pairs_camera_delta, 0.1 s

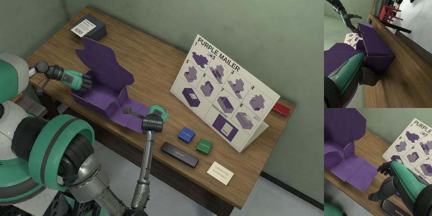R -49 56 1394, -23 45 87, 38 -78 50, 80, tips 15 -1 125, 21 93 126, 4 94 125, -12 94 122, -28 95 107. L -346 -98 1589, 39 7 92, -82 -42 39, 4, tips 14 -39 123, 21 -57 124, 4 -57 124, -13 -57 121, -27 -56 109. Base. Camera 2103, 0 -54 -84

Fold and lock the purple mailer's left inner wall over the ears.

R: position x=+2 y=+5 z=+0 rotation rx=+1.5 ry=-2.7 rz=+2.4 grip=-8 thumb thumb_x=+0 thumb_y=+4 thumb_z=+0 index index_x=+0 index_y=-4 index_z=+0 middle middle_x=+0 middle_y=-5 middle_z=+0 ring ring_x=+0 ring_y=-5 ring_z=+0 little little_x=+0 little_y=-3 little_z=+2 | L: position x=+0 y=+5 z=+7 rotation rx=+0.0 ry=+0.1 rz=+0.2 grip=-4 thumb thumb_x=+4 thumb_y=-27 thumb_z=-12 index index_x=-1 index_y=+12 index_z=-4 middle middle_x=+0 middle_y=+5 middle_z=-2 ring ring_x=+0 ring_y=+1 ring_z=-1 little little_x=+0 little_y=+0 little_z=+0 | base forward=+0 left=+0 turn_left=+0.0
